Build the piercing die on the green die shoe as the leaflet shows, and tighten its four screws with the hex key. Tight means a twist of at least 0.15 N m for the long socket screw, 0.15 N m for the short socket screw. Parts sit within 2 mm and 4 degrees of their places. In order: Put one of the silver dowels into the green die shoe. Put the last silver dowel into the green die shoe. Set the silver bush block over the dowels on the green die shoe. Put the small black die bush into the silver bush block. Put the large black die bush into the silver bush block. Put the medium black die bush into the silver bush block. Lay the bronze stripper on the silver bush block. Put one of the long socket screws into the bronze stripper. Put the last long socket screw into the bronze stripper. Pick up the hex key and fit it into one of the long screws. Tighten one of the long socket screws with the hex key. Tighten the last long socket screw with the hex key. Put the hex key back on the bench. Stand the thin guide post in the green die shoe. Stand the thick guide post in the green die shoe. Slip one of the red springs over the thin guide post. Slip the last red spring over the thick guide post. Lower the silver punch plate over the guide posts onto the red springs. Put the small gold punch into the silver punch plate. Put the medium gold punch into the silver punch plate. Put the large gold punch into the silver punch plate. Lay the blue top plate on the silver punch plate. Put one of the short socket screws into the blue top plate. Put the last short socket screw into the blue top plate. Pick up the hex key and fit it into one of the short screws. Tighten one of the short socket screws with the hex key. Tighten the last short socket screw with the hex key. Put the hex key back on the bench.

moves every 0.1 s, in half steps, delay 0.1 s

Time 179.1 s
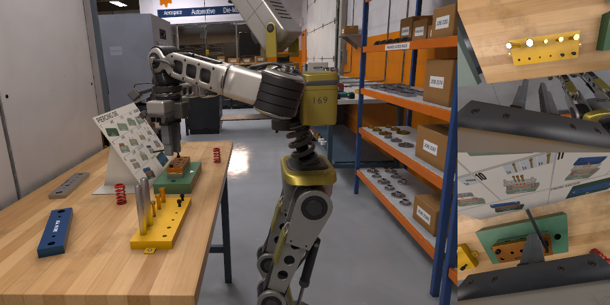C514 R439578566500600500505500600000e477523628 L463550454500600500541500591023e522513416

R504500554
R518500551
R532500542
R544500531
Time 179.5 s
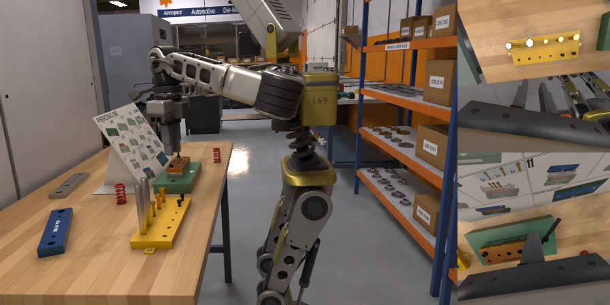C514 R441577577500600500505500600000e482523638 L463550454500600500541500591023e522514416

R552502515
R555502500
R551500482
R544500468
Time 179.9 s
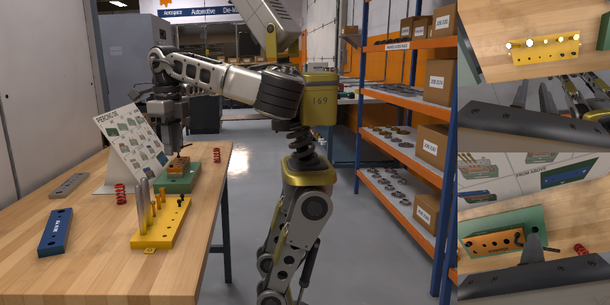C514 R452578579500600500505500600000e486524643 L463550454500600500541500591023e522514416

R535500455e485498479
R525502447e479498468
R507502441e471496451
R490502437e469500443
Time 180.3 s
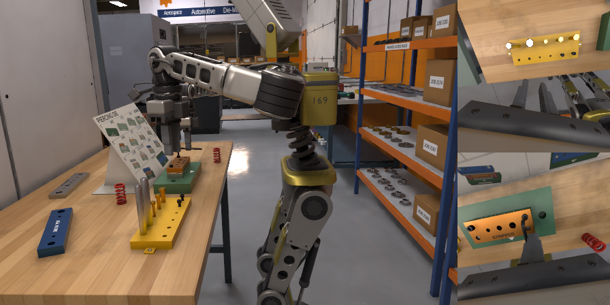C514 R459578569500600500505500600000e481523636 L463550454500600500541500591023e522513416

R469500441
R454500451
R442500468
R433500486
